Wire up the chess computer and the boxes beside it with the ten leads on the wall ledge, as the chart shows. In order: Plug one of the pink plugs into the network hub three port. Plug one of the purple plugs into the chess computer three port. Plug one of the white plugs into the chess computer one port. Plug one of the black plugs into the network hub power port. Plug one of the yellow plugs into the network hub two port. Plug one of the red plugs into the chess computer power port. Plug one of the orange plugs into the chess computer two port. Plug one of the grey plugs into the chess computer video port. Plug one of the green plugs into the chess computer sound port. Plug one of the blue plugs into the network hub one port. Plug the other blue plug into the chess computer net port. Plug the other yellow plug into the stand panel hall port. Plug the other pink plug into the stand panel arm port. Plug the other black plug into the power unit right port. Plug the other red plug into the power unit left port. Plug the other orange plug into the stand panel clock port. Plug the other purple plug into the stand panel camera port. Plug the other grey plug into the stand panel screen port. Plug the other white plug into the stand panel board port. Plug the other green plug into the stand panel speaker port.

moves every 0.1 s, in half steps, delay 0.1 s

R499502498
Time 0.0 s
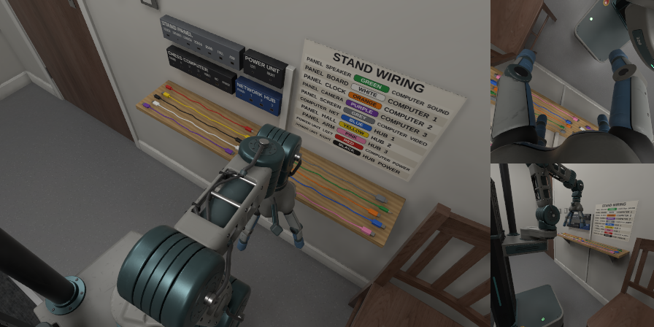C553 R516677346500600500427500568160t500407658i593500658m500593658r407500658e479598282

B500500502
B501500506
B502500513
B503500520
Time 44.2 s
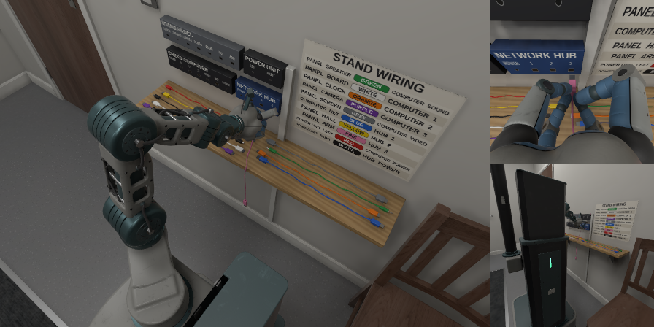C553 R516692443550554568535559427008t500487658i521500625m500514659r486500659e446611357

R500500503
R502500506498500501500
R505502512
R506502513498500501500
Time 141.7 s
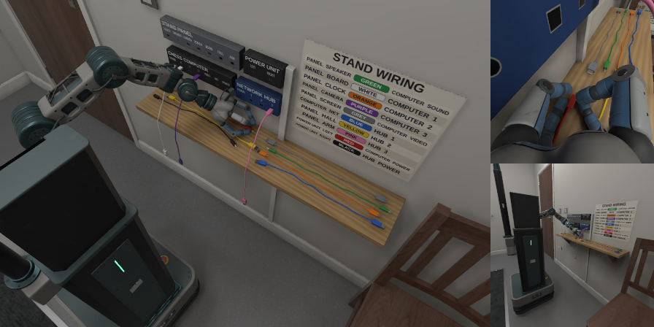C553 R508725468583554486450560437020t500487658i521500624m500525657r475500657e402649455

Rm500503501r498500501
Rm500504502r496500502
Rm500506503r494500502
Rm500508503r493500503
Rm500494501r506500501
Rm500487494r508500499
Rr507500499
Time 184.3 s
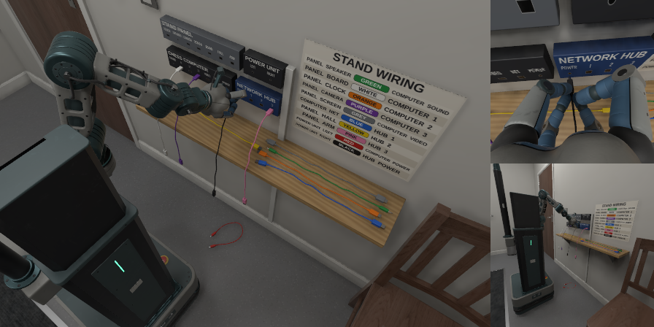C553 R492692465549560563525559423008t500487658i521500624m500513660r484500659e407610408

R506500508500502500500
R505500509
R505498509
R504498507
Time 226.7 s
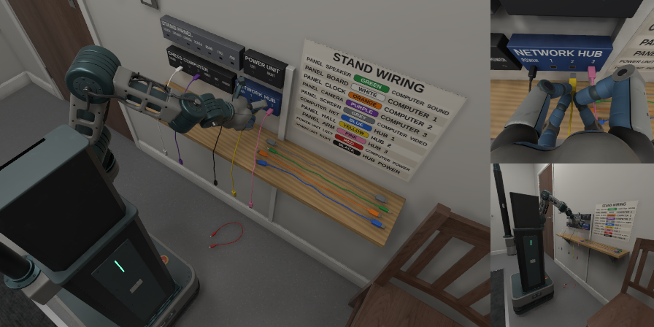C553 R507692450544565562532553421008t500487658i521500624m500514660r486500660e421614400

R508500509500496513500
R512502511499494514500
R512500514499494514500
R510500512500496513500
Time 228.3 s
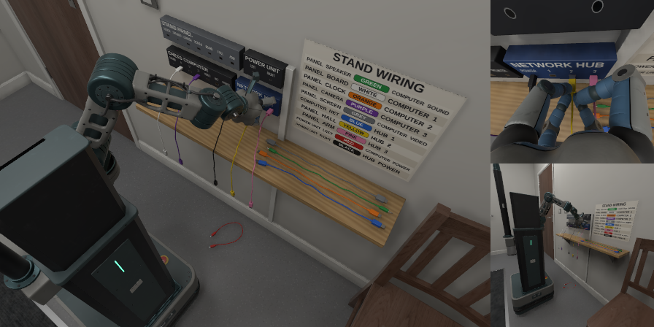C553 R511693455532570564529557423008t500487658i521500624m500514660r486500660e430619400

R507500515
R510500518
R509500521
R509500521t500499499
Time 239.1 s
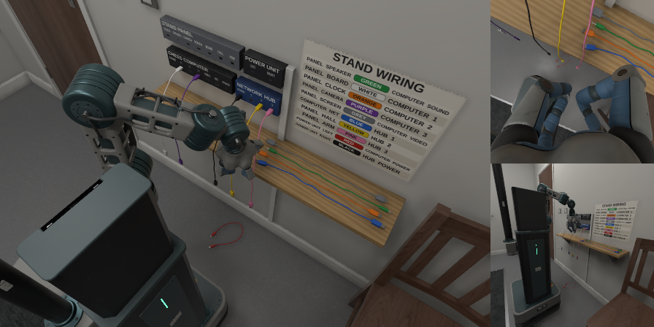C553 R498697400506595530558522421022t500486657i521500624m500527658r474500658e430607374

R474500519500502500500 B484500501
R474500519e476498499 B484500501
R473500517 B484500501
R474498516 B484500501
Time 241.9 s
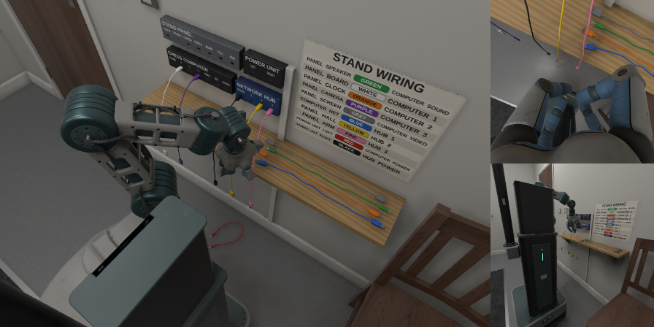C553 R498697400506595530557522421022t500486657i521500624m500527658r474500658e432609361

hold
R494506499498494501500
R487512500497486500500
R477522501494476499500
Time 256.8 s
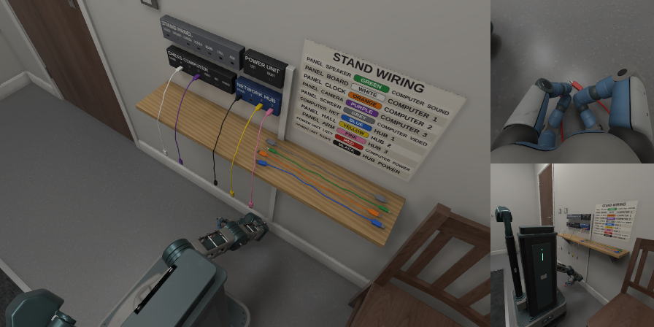C553 R467913447429570510559551562010t500486657i521500624m500515658r485500659e490822400

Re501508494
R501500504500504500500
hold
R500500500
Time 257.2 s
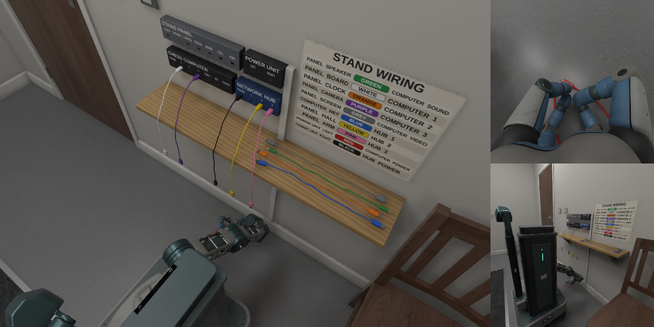C553 R468913451430570517564551557010t500486657i521500624m500515658r485500658e490823399

hold
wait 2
Rm500506500r494500500
hold
Rm500506500r494500500
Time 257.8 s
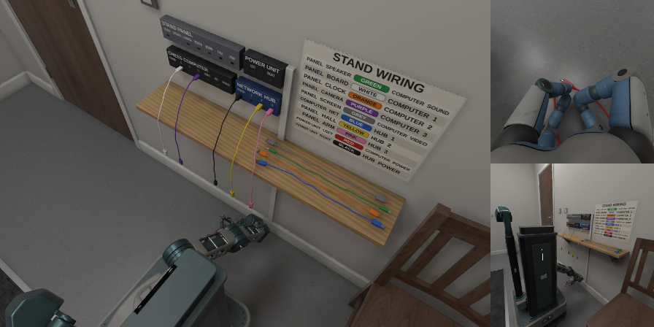C553 R468913451430569517565551557014t500486657i521500624m500518658r481500658e490823399

Rm500506500r494500499
Rm500504499r496500499
hold
hold
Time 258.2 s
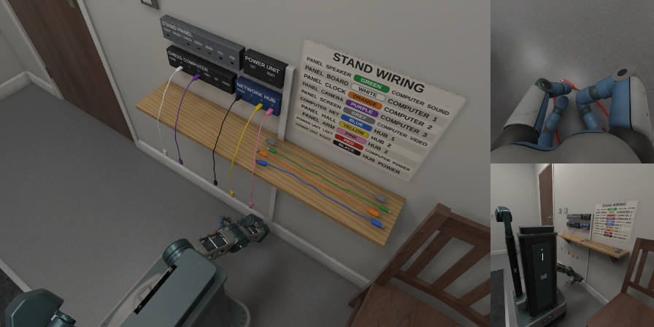C553 R468913451430569517564551557019t500486657i521500624m500524658r476500658e490823399

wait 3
R500500497500498500500
Re506494501
hold
hold
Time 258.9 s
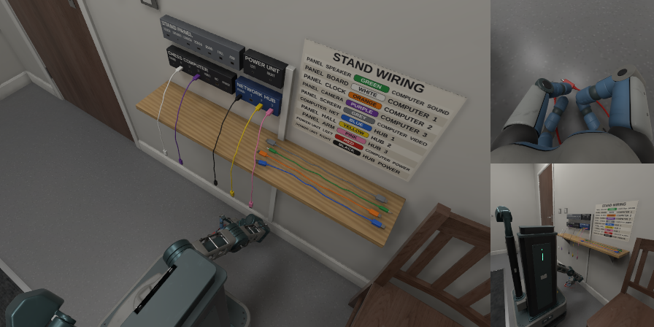C553 R468913450430569516564551558019t500486657i521500624m500524657r476500657e491822399

hold
R497500497501498502500
R491500489501494502500e507486505
R483500480501490502500e513474510
R480500473500486503500e506476508
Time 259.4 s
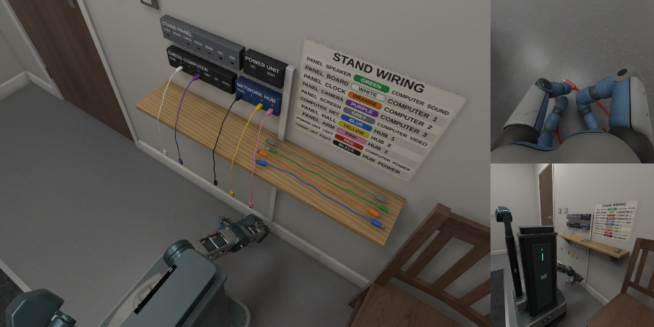C553 R467913449429569515562551559019t500486657i521500624m500524657r476500657e491821400

R477502470500484503500e505486506
R476502471500484503500e504488505
R484500477500488503500e500492503
R487500485500492503500e497496503
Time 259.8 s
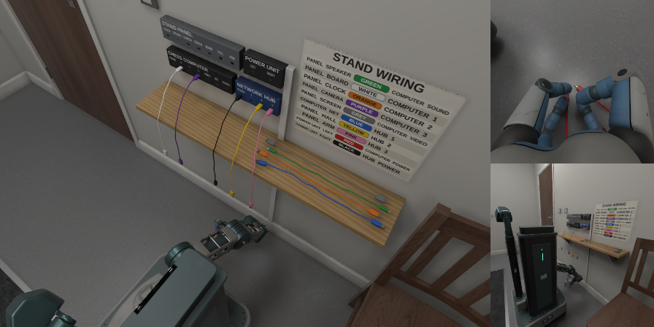C553 R463913443427567508555552565019t500486657i521500624m500524657r476500657e493818401

R494500492e500498500
R499500498500498500500
hold
hold
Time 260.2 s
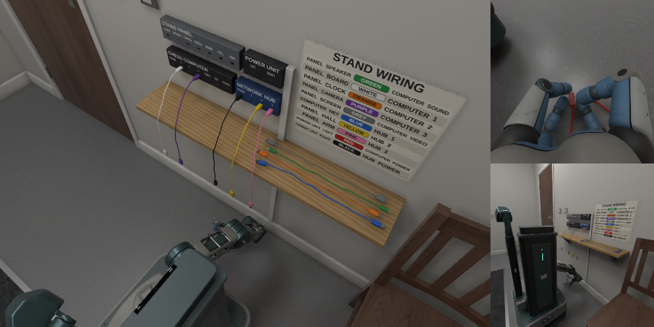C553 R461913441426567505552552568019t500486657i521500624m500524657r476500657e493817401

hold
R500504500
R500510500
R498516501500498500500e473546489
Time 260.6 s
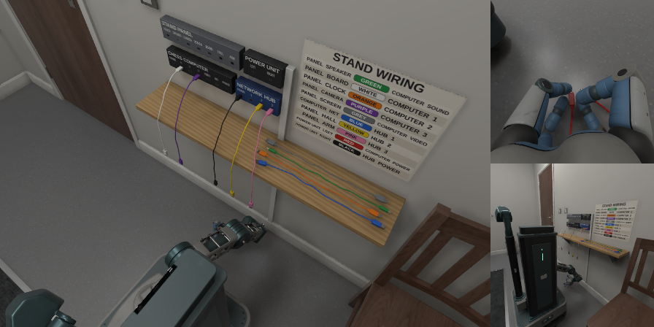C553 R461913441426567505552552568019t500486657i521500624m500524657r476500657e493818401

R497518497e456566482
R495514494499498498500e464548485
hold
hold
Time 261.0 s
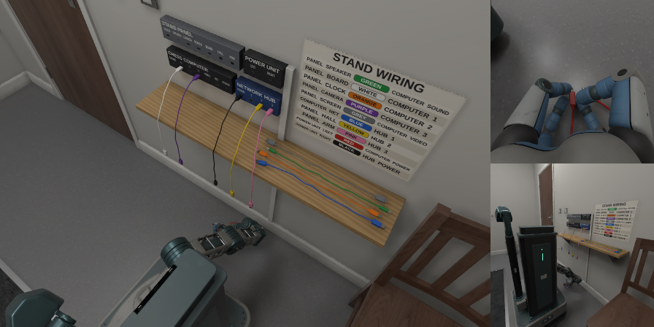C553 R461917441426567504551552568019t500486657i521500624m500524657r476500657e486828398

hold
R503502503500502497500e484498508
R500504503500504497500e472490513
R496506501500504497500e475490511
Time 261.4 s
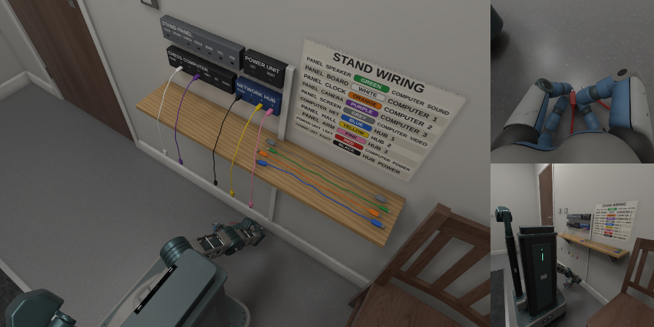C553 R461917441427568505552552568019t500486657i521500624m500524657r476500657e483827400

R498508501e490494503
R498508501e500498503
R500508500m500502501r498500501e501496502
Rm500505502r495500502e501496502
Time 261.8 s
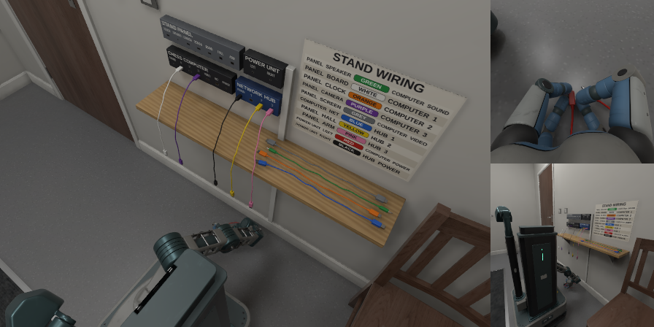C553 R461918441427568506554551567017t500486657i521500624m500522657r478500656e482827400

Rm500507503r493500503
Rm500510504r491500504
Rm500511504r490500504
Rm500494500r506500500
Rm500491498r513500494
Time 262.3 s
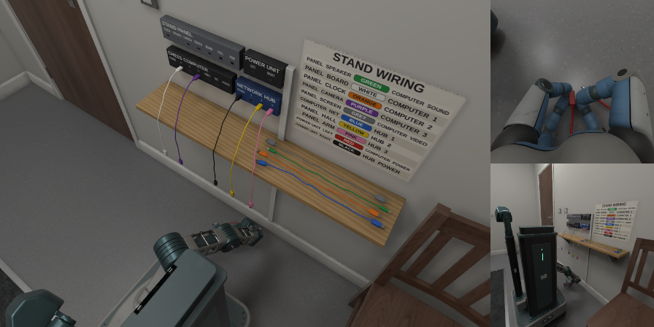C553 R461918441427569506554551567017t500486657i521500624m500521657r479500657e482826401

hold
R497504500m500496499r510500495
Rm499497499r509500495
Rm499497499
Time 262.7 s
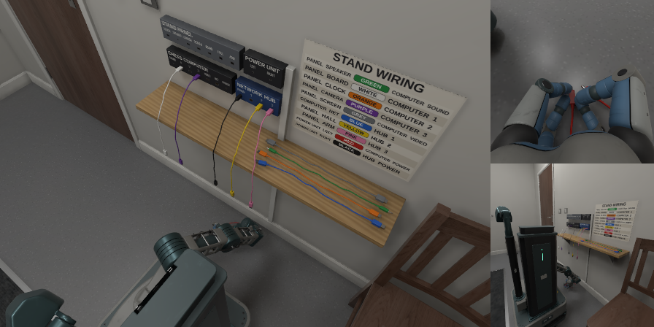C553 R461918441428569506554551567014t500486657i521500624m500518657r482500656e483826401

Rm499497499
Rm499497500
Rm499498500
Rm499498500
hold
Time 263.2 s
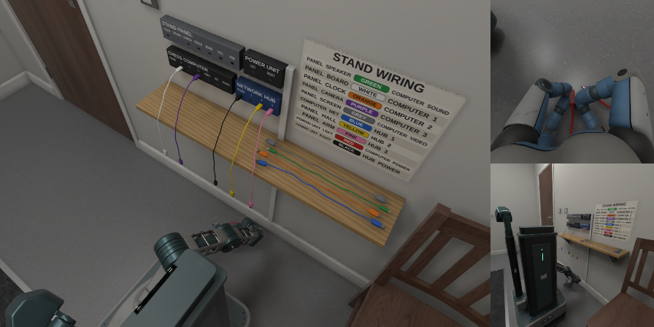C553 R461918441428569506554551567014t500486657i521500624m500518657r482500656e483826401

hold
R497498500
R497490500e491482505
R497482505500502500500e493468511
R497476513500506500500m500494498e499460514
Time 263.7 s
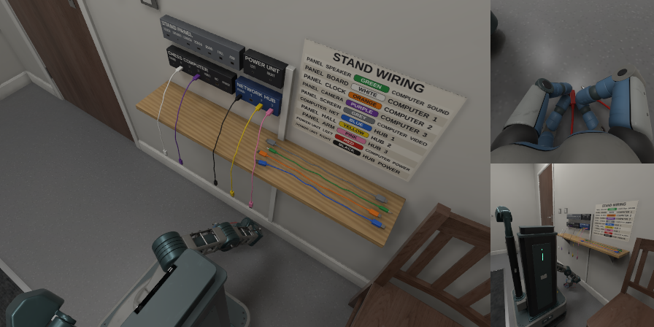C553 R460916441428569507554551567016t500486657i521500624m500521658r483500655e482823402

R495482525500512500500m500493498r508500496e502466514
R491492536500518500500m501492498r509500496
R493502535500518500500m501492498r509500495
R496506529500514500500m501491497
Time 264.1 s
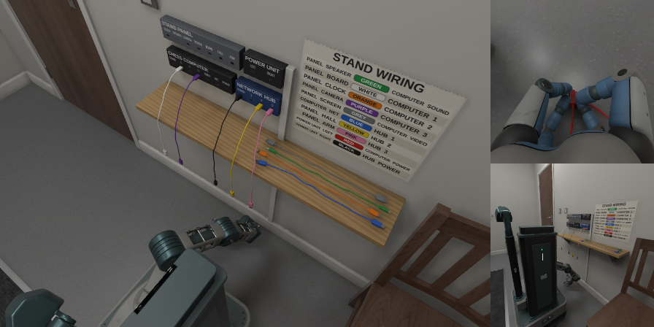C553 R459914448429569514561551560016t500486657i521500624m500521659r485500654e481818404

R498508517m501490496r507500496
R499508506
R500506500500502500500m500492497
Rm500494497r509500495
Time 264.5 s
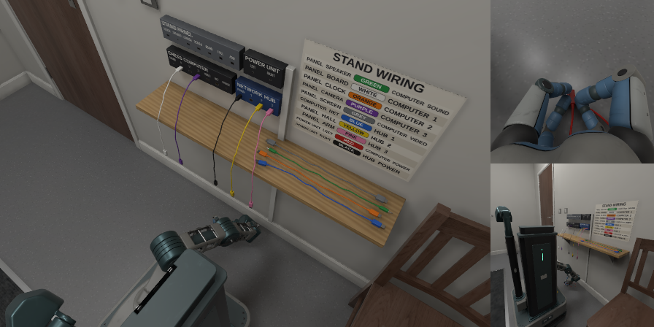C553 R459915450429569517563551558014t500486657i521500624m500519658r483500654e482820405

Rm500494498
Rm500495498r510500495
Rm500506500r494500499
hold
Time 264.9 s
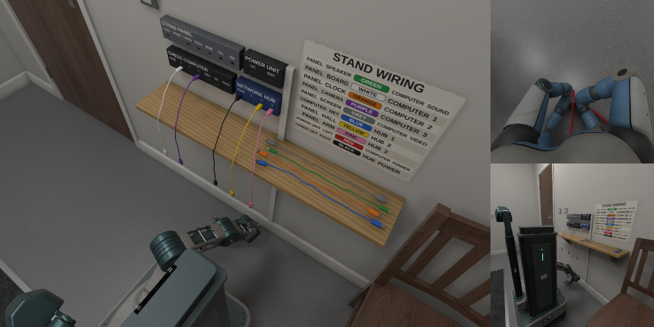C553 R459915450429569517564551558014t500486657i521500624m500519658r482500654e482820405

Rm500506499r494500499
R499504498m500508501r494500499
Rm500511503r494500499
Rm500511504r497500500
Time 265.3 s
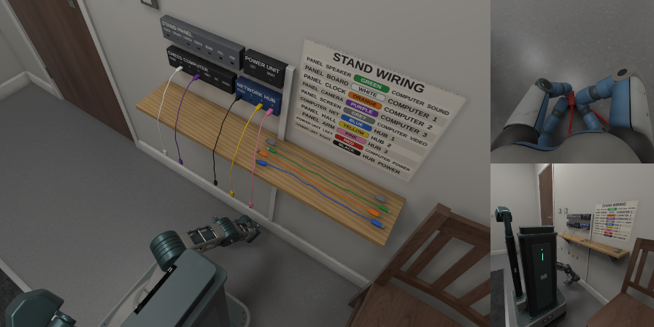C553 R459915450429569517564551558015t500486657i521500624m500520655r474500653e481820405

Rm500509504r500500501
Rm500507504r502500501
Rm500506503
Rm500505503
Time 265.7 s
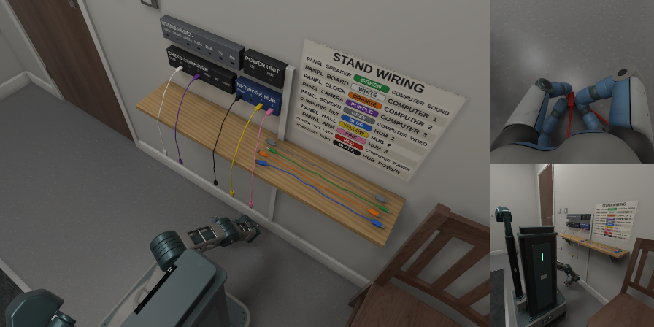C553 R459915450429569517564551558015t500486657i521500624m500520656r475500653e481820405

Rm500505503
hold
Rm500506503
Rm500508504
Rm500509504
R500500497m500511504
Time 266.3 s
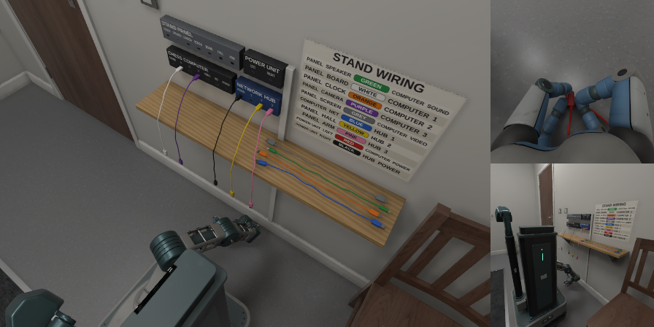C553 R459915450429569517564551558014t500486657i521500624m500519656r475500654e481820405

R500498497m500513504
R507498496m500515504
R516500494500500503500m500514504
R522502495
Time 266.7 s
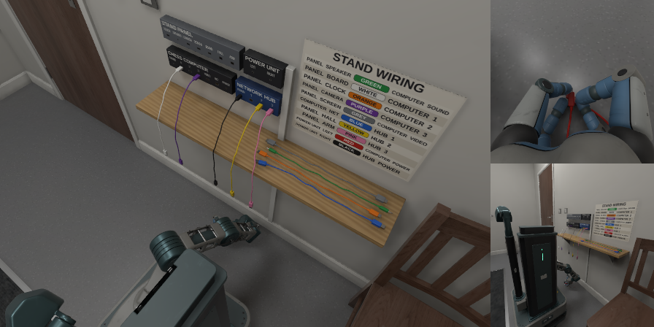C553 R460914450429569517563551558018t500486657i521500624m500523658r475500653e483820404

R522504492500500503500m500510503
R514506491m500499501r500500501e529518478
R509508492m500493498r500500502e530506483
R502506496m500492497r501500502e519500489
